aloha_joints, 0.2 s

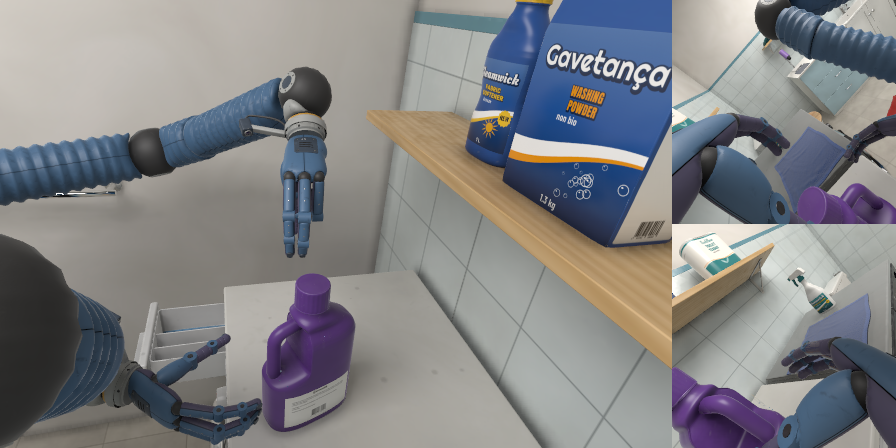R joints 117 10 -137 130 -150 116 60, 648 -45 165, 97 26 -2, 26 -96 -7, 116, tips 15 -27 139, 23 111 142, 6 111 142, -10 111 138. L joints 91 31 -63 85 121 -77 -41, 744 20 364, -4 -25 -97, 14 96 -26, 97, tips 15 15 142, 23 -97 142, 6 -97 142, -9 -31 70. Torso joints 349. Camera 646 -496 675, 26 84 -48, 96 -25 8
[1.589, 0.540, -1.098, 1.484, 2.111, -1.343, -0.722, 0.83, 0.015, 0.015, 0.142, 0.023, -0.097, 0.142, 0.006, -0.097, 0.142, -0.009, -0.031, 0.070, 2.034, 0.178, -2.396, 2.262, -2.618, 2.020, 1.054, 1.00, 0.015, -0.027, 0.139, 0.023, 0.111, 0.142, 0.006, 0.111, 0.142, -0.010, 0.111, 0.138, 0.349]

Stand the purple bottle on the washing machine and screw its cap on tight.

[1.616, 0.598, -1.111, 1.569, 2.057, -1.260, -0.573, 0.83, 0.015, 0.015, 0.142, 0.023, -0.097, 0.143, 0.006, -0.098, 0.142, -0.009, -0.031, 0.070, 2.084, 0.132, -2.441, 2.311, -2.546, 2.020, 1.150, 1.00, 0.015, -0.026, 0.139, 0.023, 0.111, 0.142, 0.005, 0.111, 0.142, -0.011, 0.111, 0.138, 0.348]
